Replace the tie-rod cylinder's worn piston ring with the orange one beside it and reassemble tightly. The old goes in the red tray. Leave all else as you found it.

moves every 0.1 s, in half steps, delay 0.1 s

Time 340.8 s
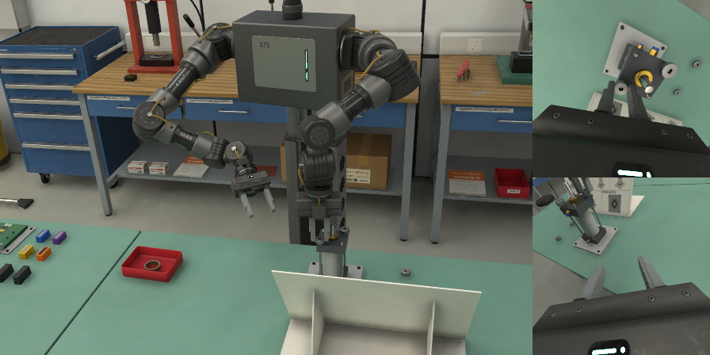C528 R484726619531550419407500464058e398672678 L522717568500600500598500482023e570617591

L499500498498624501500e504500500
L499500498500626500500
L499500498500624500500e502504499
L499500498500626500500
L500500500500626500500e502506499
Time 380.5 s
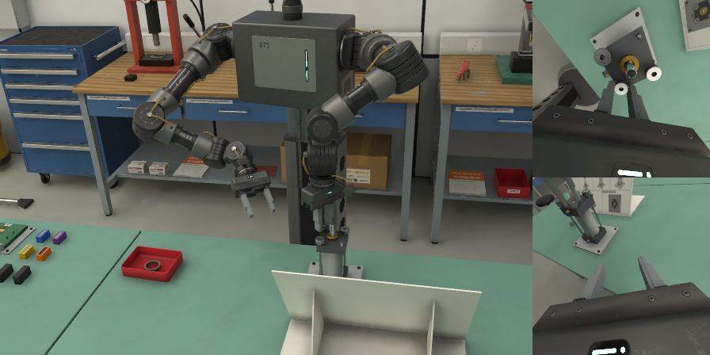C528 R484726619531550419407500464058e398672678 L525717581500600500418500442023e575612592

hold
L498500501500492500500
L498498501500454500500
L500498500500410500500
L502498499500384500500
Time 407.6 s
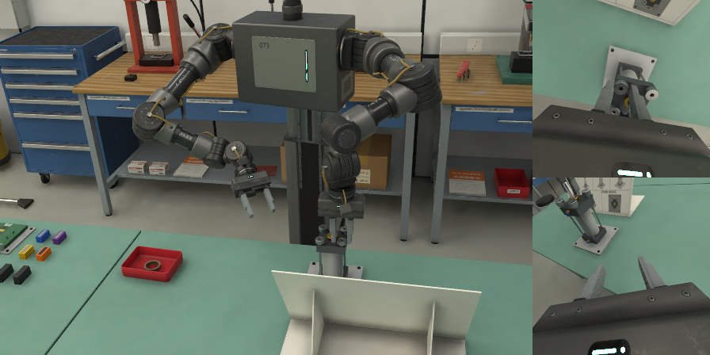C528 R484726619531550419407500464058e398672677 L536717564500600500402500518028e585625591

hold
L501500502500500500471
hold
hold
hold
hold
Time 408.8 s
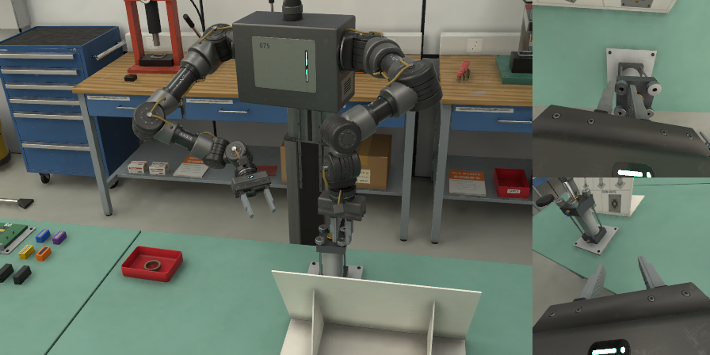C528 R484726619531550419407500464058e398672677 L536717564500600500414500550023e585624591

L500500500502624499500
L500500500500624500500
L500500500500624500500e490474502
L500500500500624500500e492480501
L500500500500624500500e494492501
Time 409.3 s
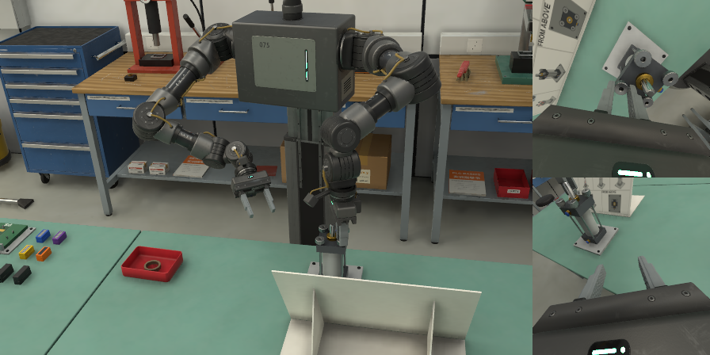C528 R484726619531550419407500464058e398672677 L536717564500600500500500600023e583619592

L500500500500626500500
L500498500500624500500e500500500
L500498500500626500500
L500498500500626500500e502506499
L500500500499624498500
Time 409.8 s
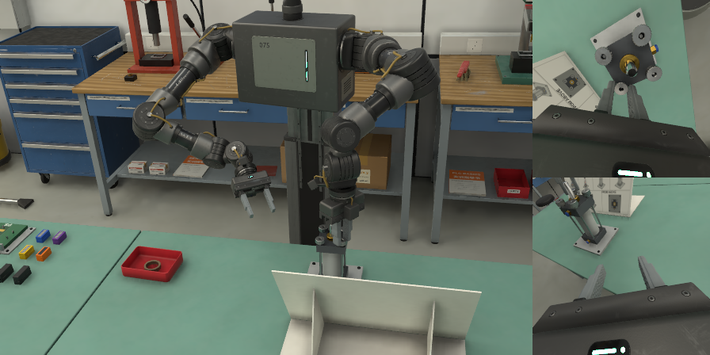C528 R484726619531550419407500464058e398672677 L536717564500600500580500560023e582617592

L500500500500622500500e502506499
L500500500500626500500
L500498500500626500500e500500500
L500498500500626500500
L500498500500624500500e500502500
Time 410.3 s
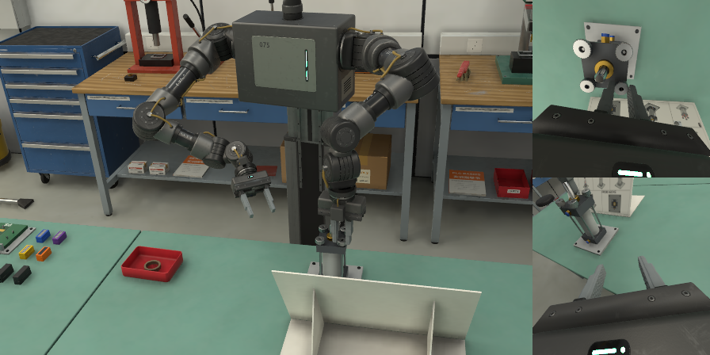C528 R484726619531550419407500464058e398672677 L536717564500600500587500451023e582617592

L500500500500624500500
L500500500500624500500e506508499
L500500500500624500500
L500498500500624500500e504502500
L500498500500626500500
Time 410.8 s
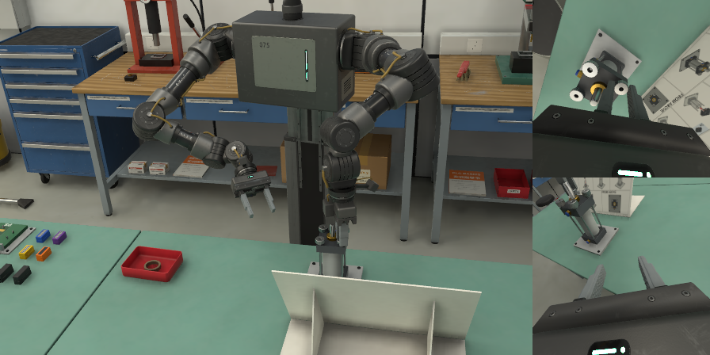C528 R484726619531550419407500464058e398672677 L536717564500600500502500400023e582617592

L500500500500626500500
L500498500500600500500
L500498500500556500500
hold
hold
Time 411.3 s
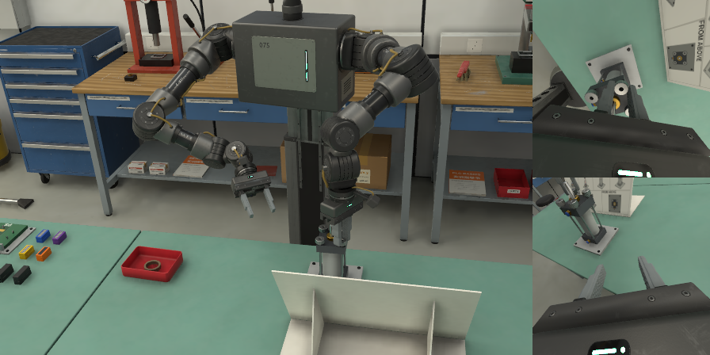C528 R484726619531550419407500464058e398672677 L536717564500600500425500433023e581615592

hold
L500498500500500500510
L500498500500500500506
hold
hold
L500500500500474500500
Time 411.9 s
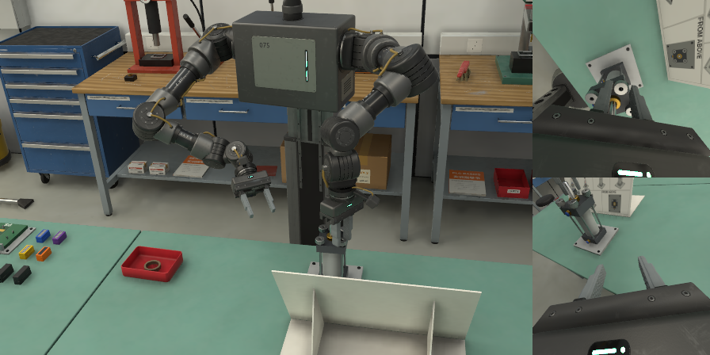C528 R484726619531550419407500464058e398672677 L536717564500600500425500434030e581615592

L500500500500430500500
L500500500500392500500
L500500500500378500500
L500500500500376500500
L501500502500376500500
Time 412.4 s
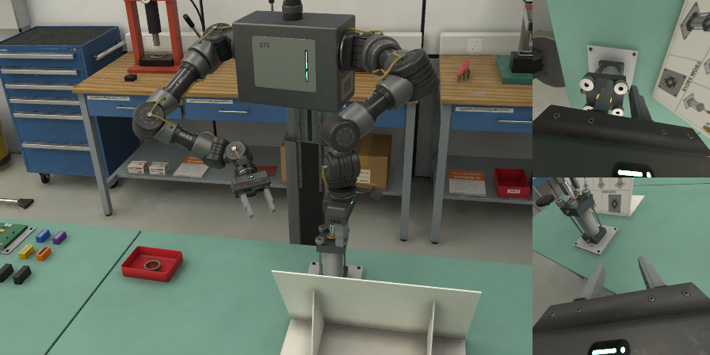C528 R484726619531550419407500464058e398672677 L536717564500600500475500403029e582618592

L501500502500376500500
L501500502500376500500
L500500500500376500500
L500500500500376500500e500506500
L500500500499376498500
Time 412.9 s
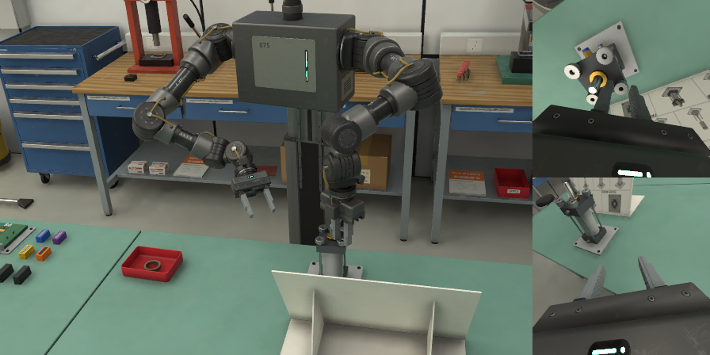C528 R484726619531550419407500464058e398672677 L536717564500600500570500429029e585624591

L498498501499376498500e497500499
L500500500500376500500e500496500
L500498500498376501500
L500500500500376500500e500496500
L501500502500374500500
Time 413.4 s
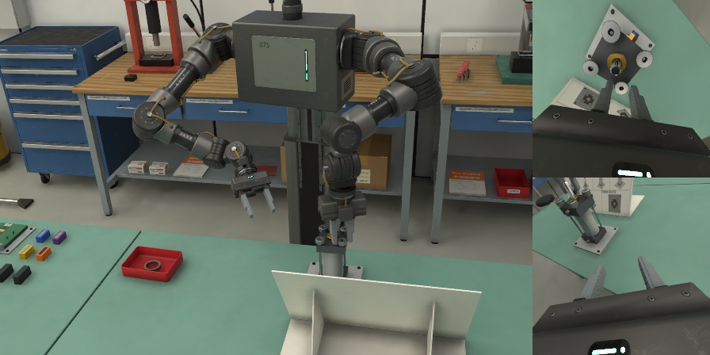C528 R484726619531550419407500464058e398672677 L536717564500600500597500525029e585624591

L500500500500376500500e500498500
L501500502500376500500e500494500
L498498501500376500500
L500498500500376500500e500498500
L500502500500376500500
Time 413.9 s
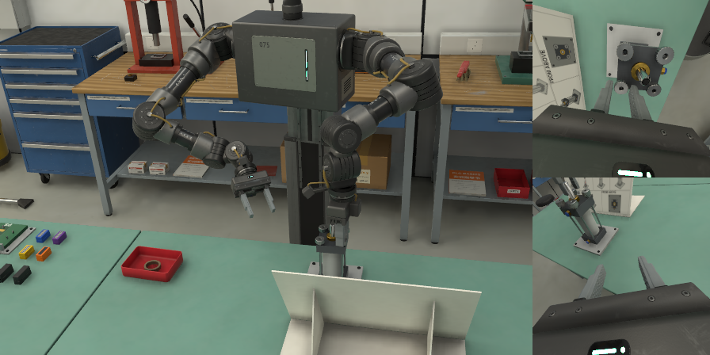C528 R484726619531550419407500464058e398671677 L536716564500600500528500596029e585624591

L500500500500376500500e500494500
L500500500500374500500
L500498500500376500500e500492500
L501500502500376500500e500498500
L500498500500376500500
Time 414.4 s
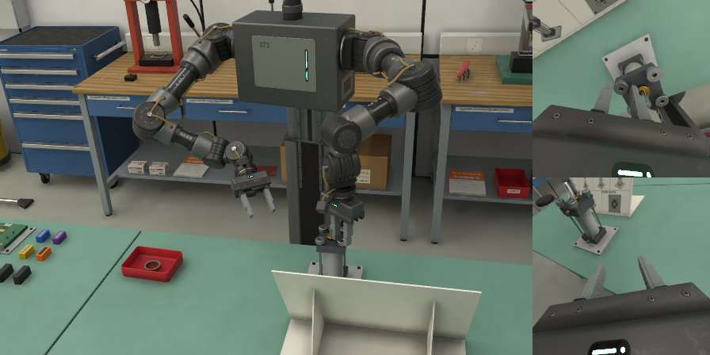C528 R484726619531550419407500464058e398672677 L536717564500600500431500572029e585625591

L500500500500400500500
L500502500500444500500
hold
hold
L500498500500500500471
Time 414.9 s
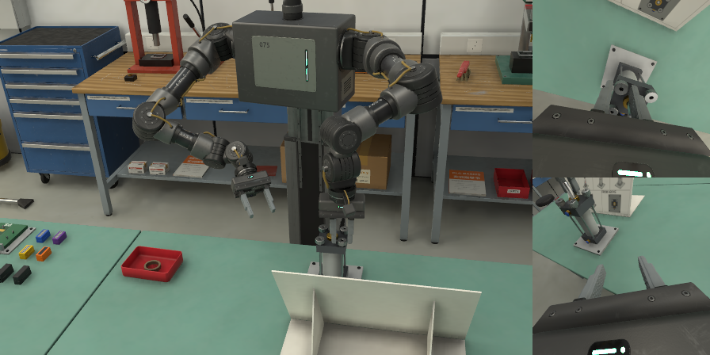C528 R484726619531550419407500464058e398672677 L536717564500600500401500514029e585626591

hold
hold
L500500500
L500500500500526500500e500490500
L500500500500570500500
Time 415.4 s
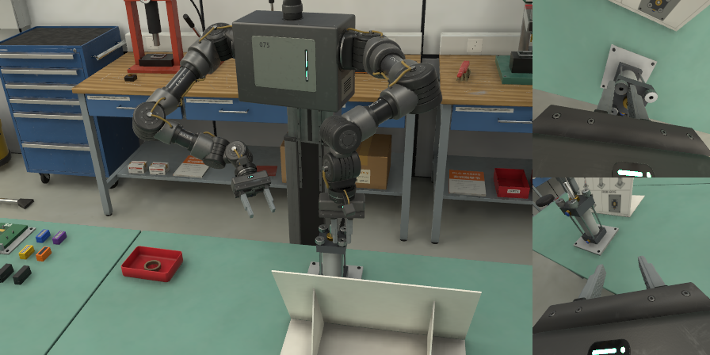C528 R484726619531550419407500464058e398672677 L536717564500600500401500514023e585626591

L500500500500606500500
L500500500500622500500e494478501
L500500500500624500500
L500500500500626500500
L500500500500624500500e492476501
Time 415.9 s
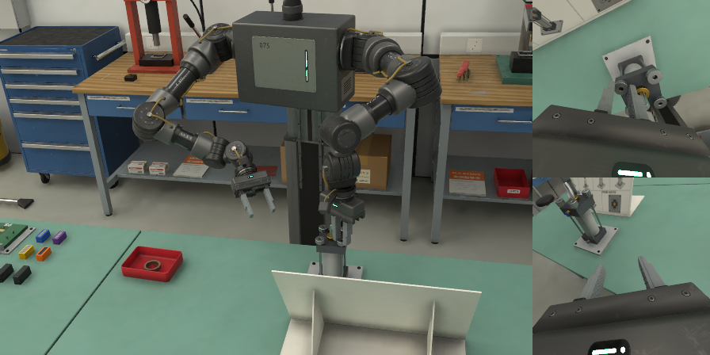C528 R484726619531550419407500464058e398672677 L536717564500600500433500574023e584622591

L500500500500626500500
L500500500500624500500
L502500499500624500500e494492501
L502500499500624500500
L502500499499624498500e500500500
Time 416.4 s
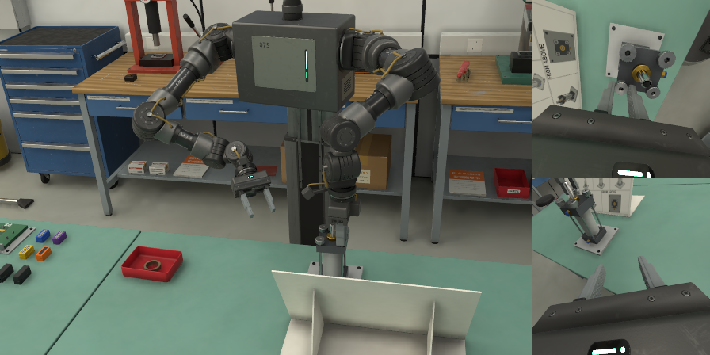C528 R484726619531550419407500464058e398672677 L536717564500600500540500592023e582617592

L502500499499626498500
L502500499500624500500e502506499
L500500500500626500500
L500500500500624500500e500500500
L499500498500624500500
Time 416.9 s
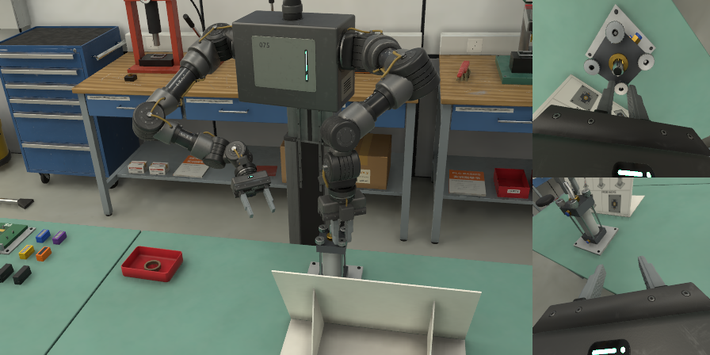C528 R484726619531550419407500464058e398672677 L536717564500600500599500511023e582617592

L499500498500624500500e502506499
L499500498500624500500
L499500498500624500500e506508499
L500500500498624501500
L500500500498624501500e504504500
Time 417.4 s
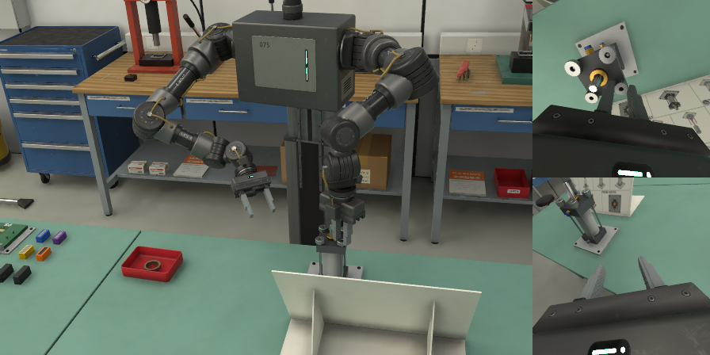C528 R484726619531550419407500464058e398672677 L536717564500600500560500420023e582617592

L500500500500626500500
L500500500500624500500e502506499
L500500500500626500500
L500500500500624500500
L500500500500600500500
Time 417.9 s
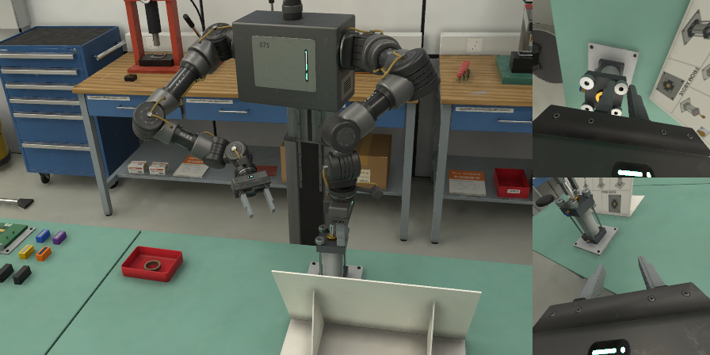C528 R484726619531550419407500464058e398672677 L536717564500600500462500408023e582617592

L500500500500556500500
hold
hold
hold
L500500500500500500510
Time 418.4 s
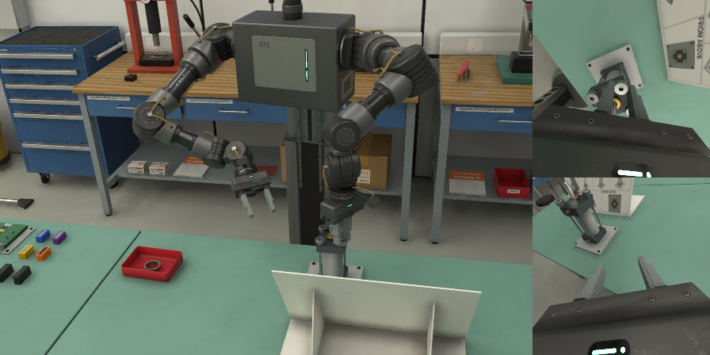C528 R484726619531550419407500464058e398672677 L536717564500600500425500434023e581615592

L500500500500500500506
hold
hold
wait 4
L498498501500474500500
L498498501500430500500
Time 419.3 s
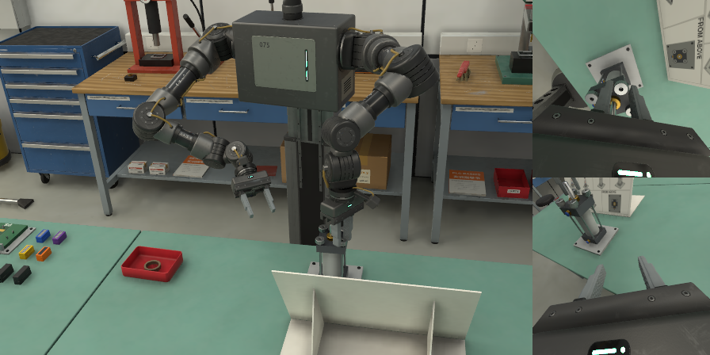C528 R484726619531550419407500464058e398672677 L536717564500600500425500434029e581615592

L500498500500394500500
L503500501500378500500
L502500499500376500500
L500500500500376500500
L498500501500376500500
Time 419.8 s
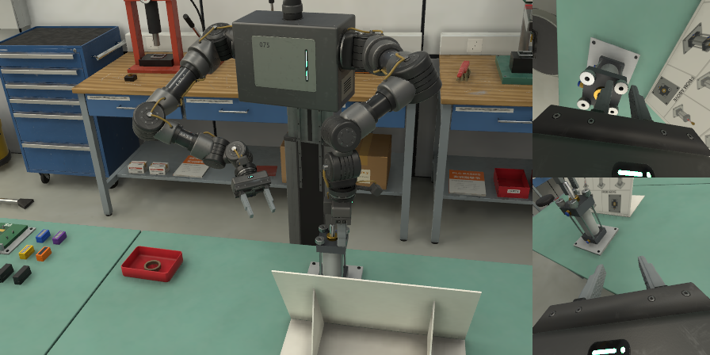C528 R484726619531550419407500464058e398672677 L536717564500600500495500400029e584620591

L499500503500376500500
L500500500500376500500
L502500499500376500500e498508501
L500500500500376500500e494498501
L498498501500376500500
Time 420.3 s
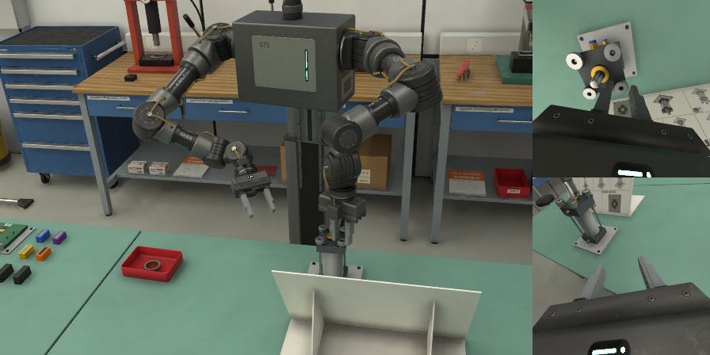C528 R484726619531550419407500464058e398672677 L536717564500600500584500445029e585625591

L499500503500376500500e500498500
L500500500500376500500
L500500500500376500500e496492500
L503500501500376500500
L500498500500376500500e500496500
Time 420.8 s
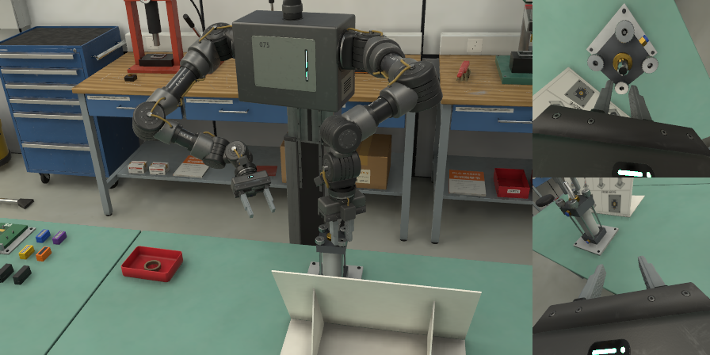C528 R484726619531550419407500464058e398672677 L536717564500600500590500544029e585625591

L501500502502374499500e500498500
L498500501500376500500
L500500500500376500500e500498500
L500500500500376500500
L500498500500374500500e496490500
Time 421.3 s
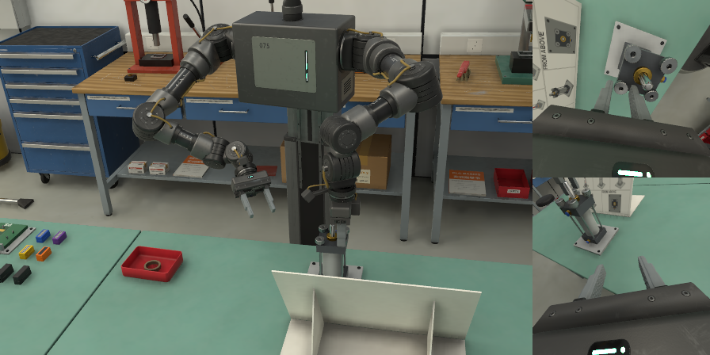C528 R484726619531550419407500464058e398672677 L536717564500600500507500600029e585625591

L501500502500376500500
L500498500500376500500e498498501
L501502502500376500500e500498500
L500500500500376500500
L500498500500402500500
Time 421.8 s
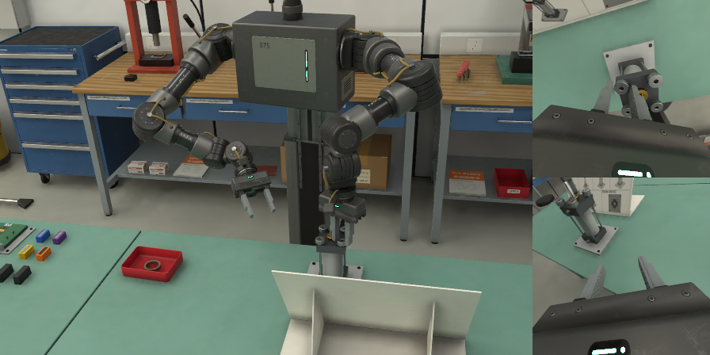C528 R484726619531550419407500464058e398672677 L536717564500600500417500556029e585624591

L503502501500444500500
hold
L500500500
L498498501500502500471
hold
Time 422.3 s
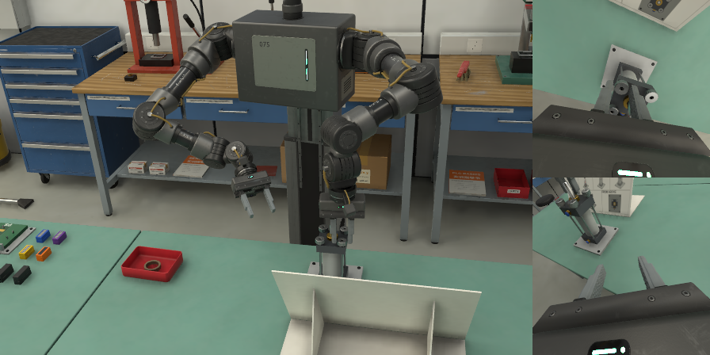C528 R484726619531550419407500464058e398672678 L536717564500600500401500514029e585626591

hold
L500500500
hold
hold
L500500500500524500500
L500500500500568500500e494484501
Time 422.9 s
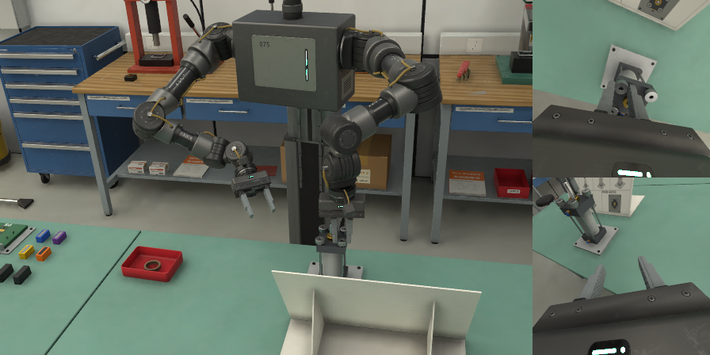C528 R484726619531550419407500464058e398672678 L536717564500600500401500515023e585626591

L500500500500606500500
L500500500500622500500
L500500500500624500500
L500500500502624499500e489478500
L500500500502626499500
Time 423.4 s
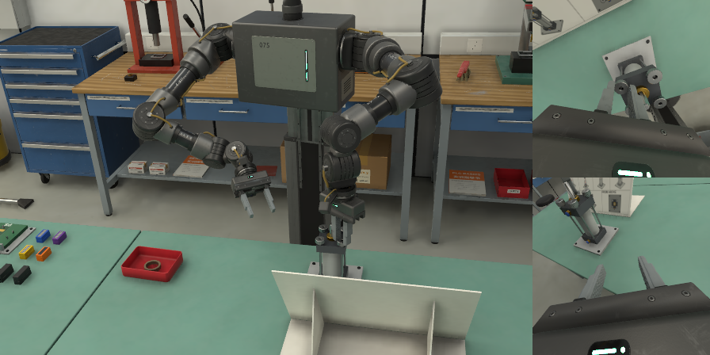C528 R484726619531550419407500464058e398672677 L536717564500600500441500581023e584622591

L500500500500626500500e487476501
L500500500500624500500
L500500500500624500500e494490501
L500500500500624500500
L500500500500624500500e500502500
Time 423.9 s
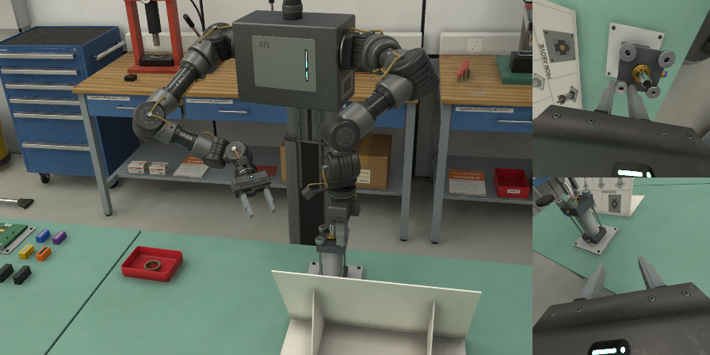C528 R484726619531550419407500464058e398672677 L536717564500600500540500591023e582617592

L500500500500626500500
L500500500500624500500e502508499
L500500500500624500500
L500500500500624500500e500502500
L500500500500624500500
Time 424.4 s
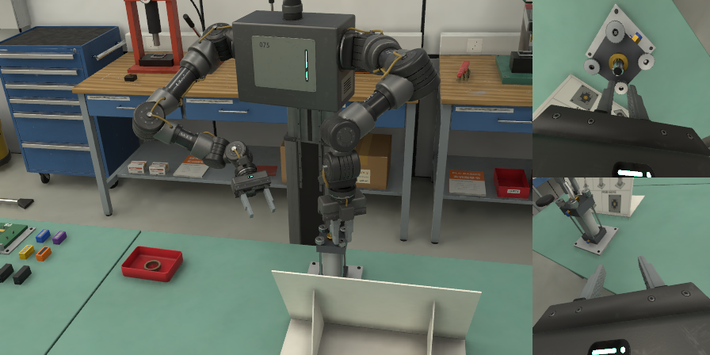C528 R484726619531550419407500464058e398672677 L536717564500600500599500512023e582617592

L500500500500626500500e500502500
L500500500500626500500
L500500500500624500500e502506499
L500500500500624500500
L500500500500624500500e502506499
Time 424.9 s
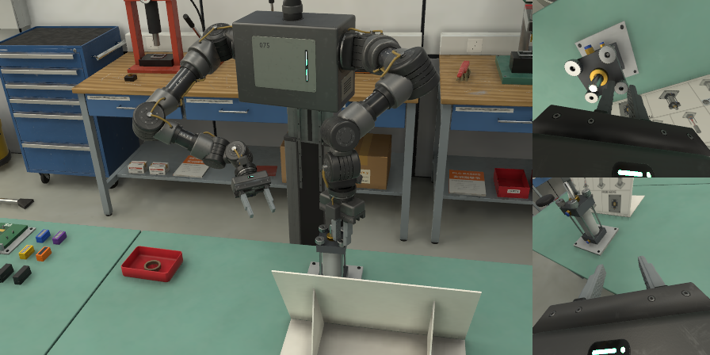C528 R484726619531550419407500464058e398672677 L536717564500600500560500420023e582617592

L500500500500626500500
L500500500500626500500e500500500
L500500500500628500500e500500500
L500500500500628500500
L500500500500602500500
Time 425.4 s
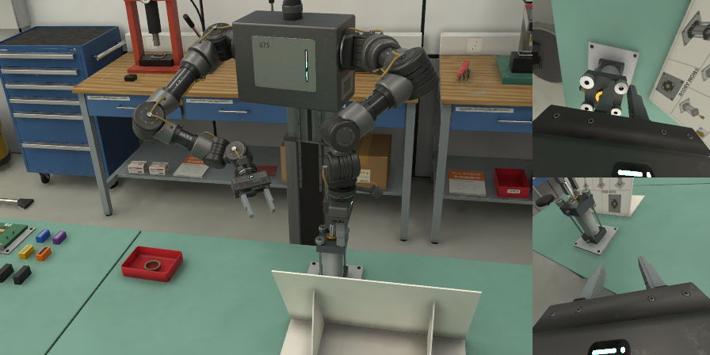C528 R484726619531550419407500464058e398672677 L536717564500600500463500407024e582617592

L500500500500558500500
hold
hold
hold
L500500500500504500510
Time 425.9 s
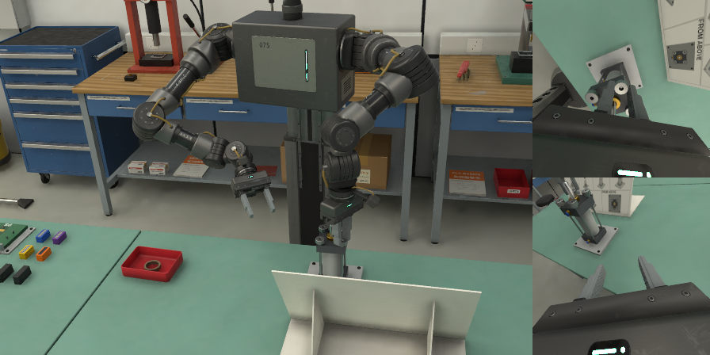C528 R484726619531550419407500464058e398672677 L536717564500600500426500433023e581616592

L500500500500504500506
hold
hold
L500492500
L500480500
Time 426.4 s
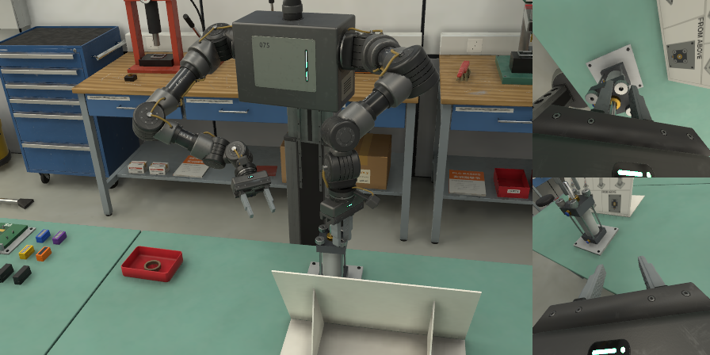C528 R484726619531550419407500464058e398672677 L536717564500600500425500434029e581616592

L501470506500478500500
L503466518500442500500
L508472529500410500500
L512484538500398500500
L512496543500394500500
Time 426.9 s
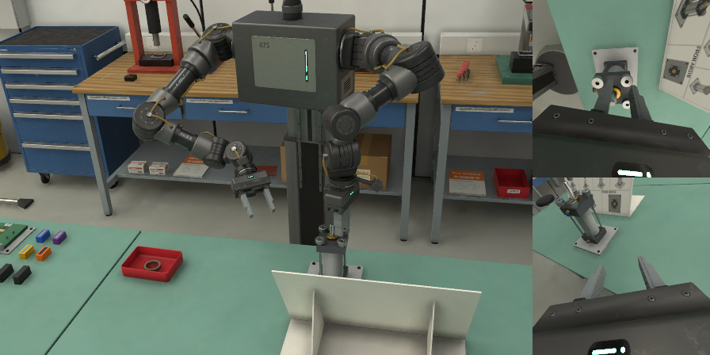C528 R484726619531550419407500464058e398672677 L537710568500600500457500410029e585613593

L511504545500394500500e528510503
L509512542500396500500
L508522534500402500500
L505528522500424500500
L502528510500458500500
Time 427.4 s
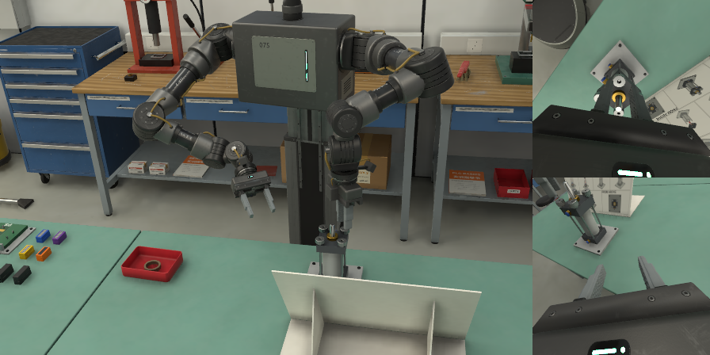C528 R484726619531550419407500464058e398672677 L539713577500600499540499408029e592617593

L502520504
L500512500
hold
hold
hold
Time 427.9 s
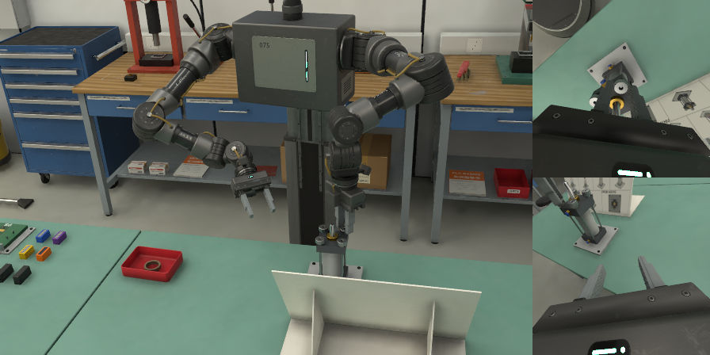C528 R484726619531550419407500464058e398672677 L539716578500600499550499413029e592621593

L500500500500500500471
hold
hold
hold
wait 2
L500500500500524500500
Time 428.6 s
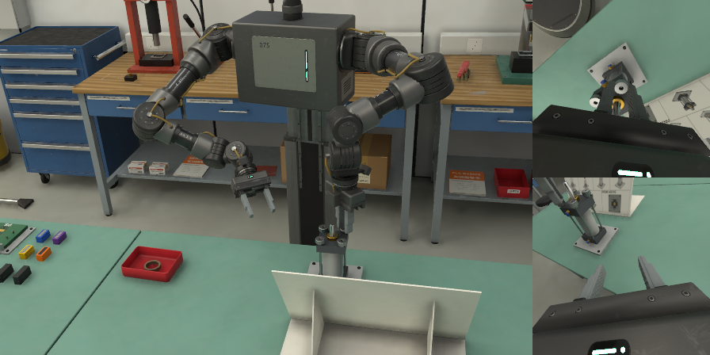C528 R484726619531550419407500464058e398672677 L539717578500600499550499413023e592621593

L500500500500568500500
L500500500500606500500
L500500500500624500500e494482501
L502500499500628500500
L500500500500628500500
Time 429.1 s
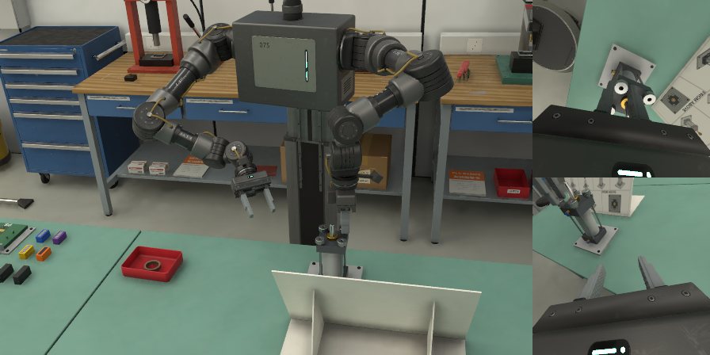C528 R484726619531550419407500464058e398672677 L539717578500600500484500401023e591619593

L500500500500600500500
L500500500500558500500
hold
hold
hold
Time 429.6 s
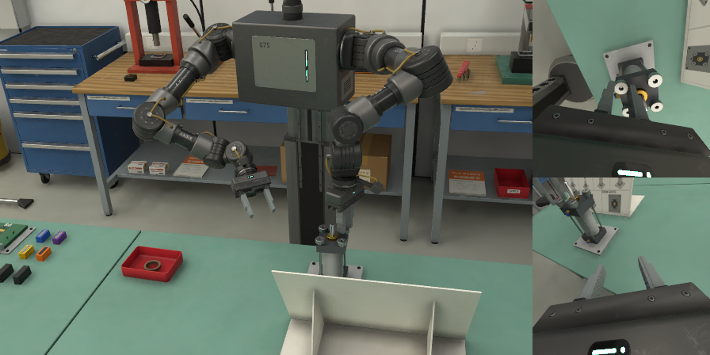C528 R484726619531550419407500464058e398672677 L539717578500600500434500425023e590617593

L500500500500524500500e494490501
L500500500500542500500
L500500500500540500500
hold
hold
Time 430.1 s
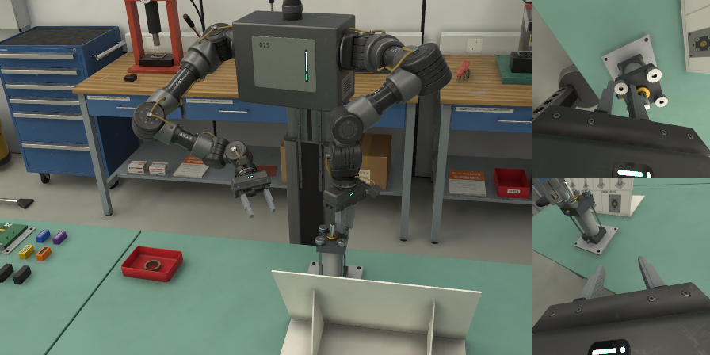C528 R484726619531550419407500464058e398672677 L539717578500600500421500439023e589615593

hold
L498500501500502500510
L498500501500502500506
hold
hold
L501494502
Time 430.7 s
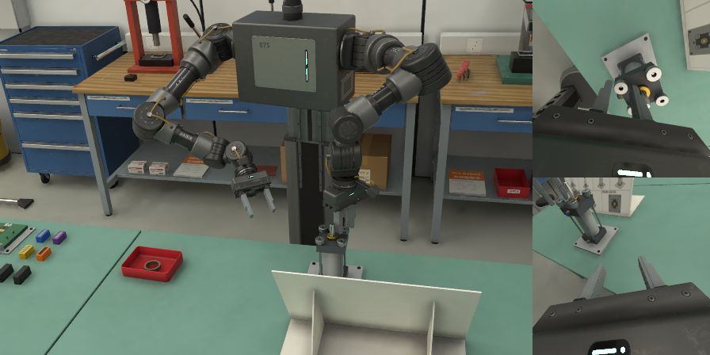C528 R484726619531550419407500464058e398672677 L539717578500600500420500440029e589615593

L501482502
L500464500
L500446500
L495434493500500500540
L486428487
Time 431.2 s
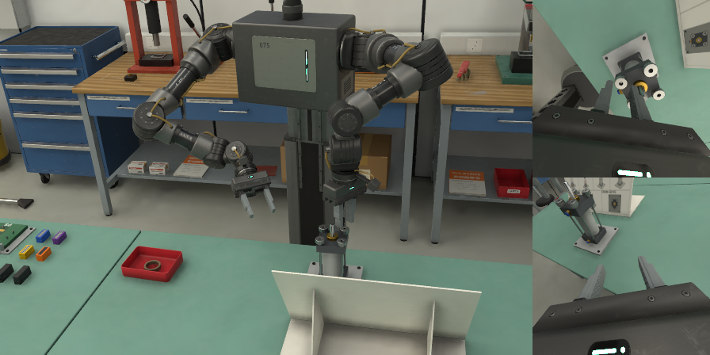C528 R484726619531550419407500464058e398672677 L539711578500600500420500440029e590611594

L477434477
L468446470
L470466469
L477480477
L488490488
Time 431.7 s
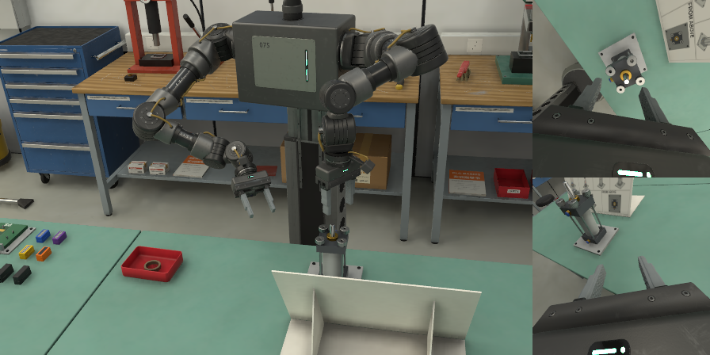C528 R484726619531550419407500464058e398672677 L534697573499600500420500440069e586604595

L496494495
L499496498
hold
hold
hold
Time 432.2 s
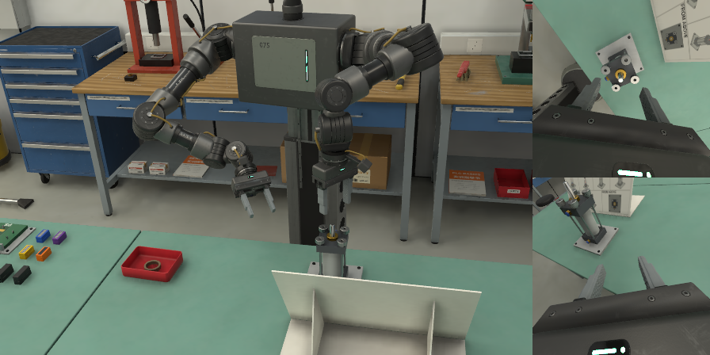C528 R484726619531550419407500464058e398672677 L532695571500600500420500440069e584603595

hold
hold
hold
hold
hold
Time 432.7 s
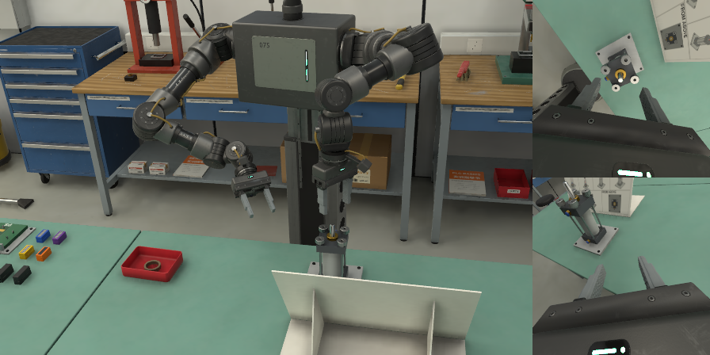C528 R484726619531550419407500464058e398672677 L532695571500600500420500440069e584603595

hold
